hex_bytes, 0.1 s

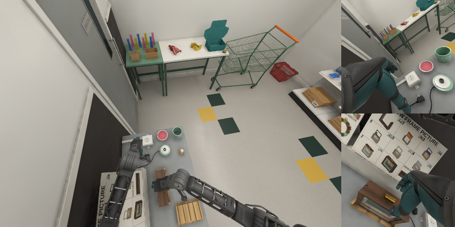R -48 836 -34, -1 100 -1, -98 -1 -20, 55, tips 15 12 124, 21 81 125, 4 82 125, -12 82 122. L -193 764 178, 0 100 0, 19 0 -98, 96, tips 15 12 123, 21 -106 124, 4 -106 125, -13 -107 122. Base. Camera 1066, 0 86 51, 100 0 0

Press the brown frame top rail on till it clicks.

8067907728008008006CB800800800800800800800800800800800800800800800800800800000800800800800800800800800800800800800800800800
